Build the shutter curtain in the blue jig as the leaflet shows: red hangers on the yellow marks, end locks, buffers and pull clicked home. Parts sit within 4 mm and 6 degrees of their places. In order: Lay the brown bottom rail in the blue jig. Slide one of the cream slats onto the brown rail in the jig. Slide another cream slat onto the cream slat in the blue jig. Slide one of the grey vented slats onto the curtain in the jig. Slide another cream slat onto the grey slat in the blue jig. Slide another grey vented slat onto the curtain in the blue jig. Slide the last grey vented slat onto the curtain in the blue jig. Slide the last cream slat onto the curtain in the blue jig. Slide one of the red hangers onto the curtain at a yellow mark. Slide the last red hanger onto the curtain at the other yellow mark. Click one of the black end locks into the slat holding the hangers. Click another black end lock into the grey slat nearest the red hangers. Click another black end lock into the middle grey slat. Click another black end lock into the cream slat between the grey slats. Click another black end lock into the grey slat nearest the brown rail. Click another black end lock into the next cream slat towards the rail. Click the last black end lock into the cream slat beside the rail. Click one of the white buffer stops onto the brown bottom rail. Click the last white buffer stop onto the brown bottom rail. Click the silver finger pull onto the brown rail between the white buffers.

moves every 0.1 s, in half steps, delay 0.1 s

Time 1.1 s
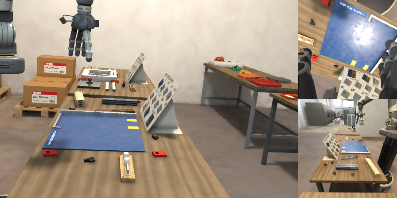C514 R430540596500600500454500589152t500408676i530590678m500590678r470590678e341435620

hold
R510500506500498500500
R528500514500492500500
R556500527500484500500
R582500541500478500500
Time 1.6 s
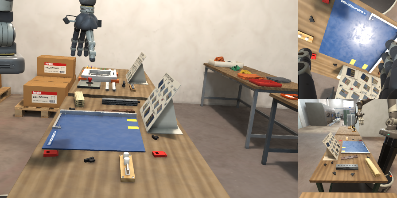C514 R435540598500600500450500587152t500408676i530590678m500590678r470590678e343436618

R597500551500474500500
R603502557500470500500
R603502557500470498500
R599500553500472498500
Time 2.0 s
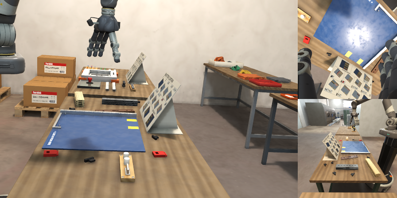C514 R456540609499600500433499574152t500408676i530590678m500590678r470590678e359444611

R582500543500478498500
R558500529500484498500
R530498514500490498500
R510498506
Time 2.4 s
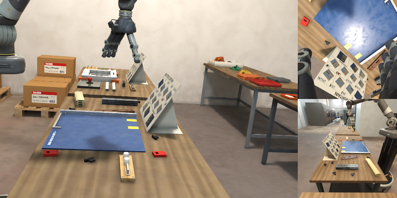C514 R473541618499600500422499563152t500408676i530590678m500590678r470590678e375453610

hold
R498500500
hold
Ri500503499r500503499
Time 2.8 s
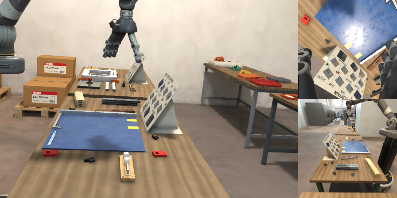C514 R473541618500600500422499562152t500408676i530590678m500590678r470590678e376454611

Ri500513494r500513494
Ri500520490r500520490
Ri500527483r500527483
Ri500521485r500521485
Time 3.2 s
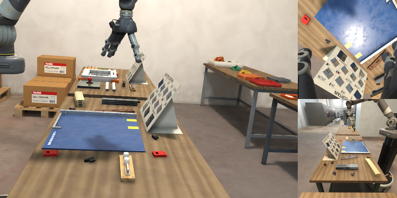C514 R473540618500600500422500562152t500408676i530606671m500590678r470606671e376454611

Ri500514489r500514489
Ri500507494r500507494
hold
Rt500501500m500499500
R500508510500502500500t500509500m500491500
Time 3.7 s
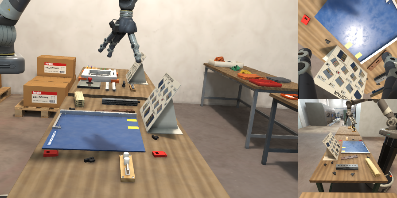C514 R473540618500600500422500562152t500407676i530624657m500590678r470624657e376454611

R500520526500504500500t500512500m500488500
R499536552500506500500t500511499m500489499e512506506
R499554576500510500500t500509499m500490499
R499566592500514500500t500507500m500489500
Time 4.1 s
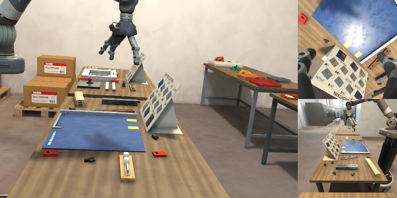C514 R473545624500600500424499565136t500419676i530625657m500578678r470625657e378454612

R499570598500514500500t500507500m500488500
R499572598502512500500t500507500m500488500
R499572598502512500500t500507500m500488500
R499572598502514500500t500508500m500488500
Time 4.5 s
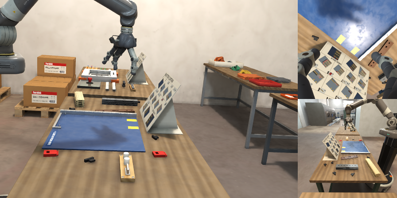C514 R473561645499600501431499572113t500427676i530625657m500564678r470625657e385458618

R501570600502514500500t500508499m500488500
R499570600502514500500t500509500m500488497
R499572598502514498500t500509500m500488492
R499572598502512498500t500510500m500491491e540544542
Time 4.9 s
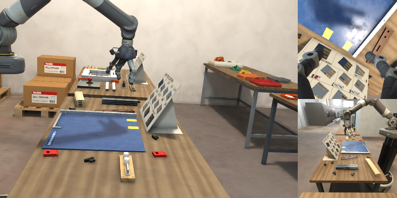C514 R473577668498600501440498580090t500436676i530625657m500549677r470625657e394465627

R499572598502512500500t500510500m500495493
R501572598502514500500t500510500m500497495
R501572598502514498500t500510495
R499572598502512498500t500512490
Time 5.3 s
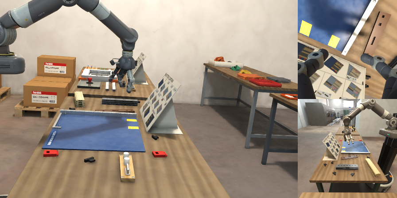C514 R472593690497600502449497586069t500447676i530625657m500539667r470625657e403476639

R499570598502512498500t500509493m500499499
R499570596502514498500t500505503i500497503m500492497r500497503
R501568594502514500500t500499501i500501500m500501499r500501500
R501556576502510500500t500502494m500502500
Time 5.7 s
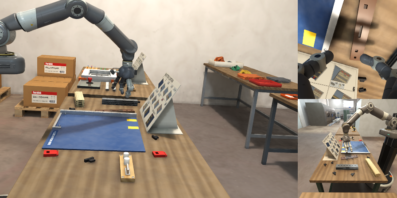C514 R472610712498600503458496591054t500458670i530624657m500536665r470624657e409490655

R501540554502506498500t500505495i500499501m500496499r500499501
R502520528t500500496i500499500m500502501r500499500
R500506508502502498500t500499497i500501499r500501499
R500500500
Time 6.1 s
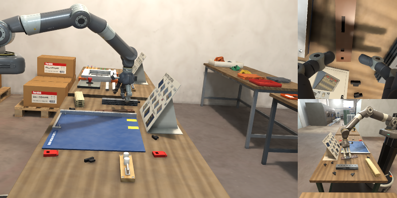C514 R472619725498600504464496593049t500461666i530623659m500534664r470623659e410500665

Ri500505496m500502500r500505496
Ri500503497r500503497
Ri500501499r500501499 B495500500
B482500500
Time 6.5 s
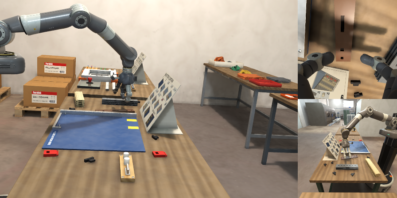C514 R472619725498600504464495593054t500460663i530625657m500538665r470625657e410500664

B469500500
B464500500
B471500500
B486500500
